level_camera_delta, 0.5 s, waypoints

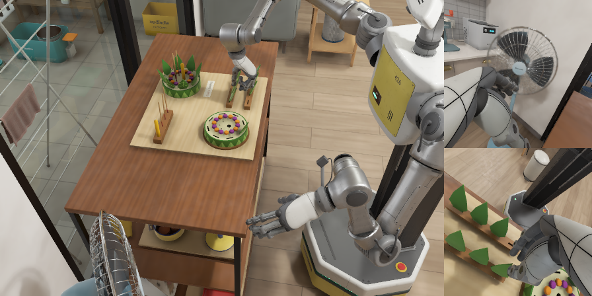R 34 1039 1321, -39 92 7, 90 39 -17, 16, tips 16 35 135, 26 66 136, 7 66 135, -10 43 72. L 92 926 643, -58 68 45, 67 9 73, 104, tips 9 10 133, 25 -112 135, 7 -113 135, -11 -113 131. Camera 1155, -2 73 69, 100 3 0

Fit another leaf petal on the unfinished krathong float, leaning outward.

R481545504500499499501i500500500m500500500r500500500 L500500500
